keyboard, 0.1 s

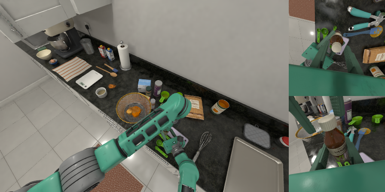R 129 666 213, -32 26 91, 94 1 33, 46. L 130 600 203, 0 100 0, 61 0 79, 46. Base. Head 35 55. Camera 782, 0 82 57, 100 0 0

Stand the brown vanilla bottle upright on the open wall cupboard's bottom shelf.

R> w1 x9 L> a11 r7 q1
